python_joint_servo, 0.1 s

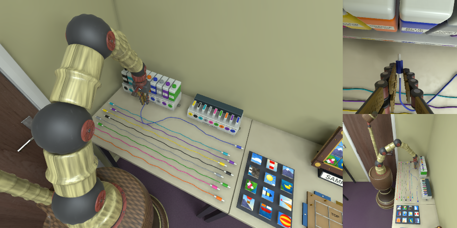R joints -18 28 29 87 -2 32 13, 626 188 897, 9 1 -100, 12 -99 0, 13. Torso joints 264. Base. Camera 60 -253 1708, 54 25 -80, 44 -90 2
arm.servo_j([-0.313, 0.485, 0.500, 1.511, -0.034, 0.553, 0.220])
arm.gripper.move(0.013)
torso.move(0.264)
base.move(0.000, 0.000, 0.000)

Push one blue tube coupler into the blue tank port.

arm.servo_j([-0.295, 0.511, 0.505, 1.494, -0.052, 0.544, 0.330])
arm.gripper.move(0.000)
